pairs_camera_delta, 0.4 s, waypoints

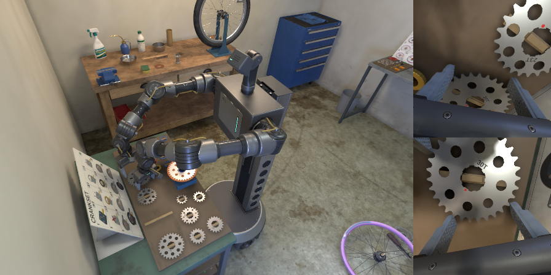R -402 177 1295, 7 80 60, -65 49 -58, 85. L -317 232 1246, -16 65 74, -64 50 -58, 85. Base. Camera 1905, 4 -73 -68

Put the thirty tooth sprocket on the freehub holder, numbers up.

R: position x=+37 y=-36 z=-35 rotation rx=-0.8 ry=+4.8 rz=+2.8 grip=-9 | L: position x=+17 y=-41 z=-35 rotation rx=+0.4 ry=+4.0 rz=+5.2 grip=-9 | base forward=+0 left=+0 turn_left=+0.0
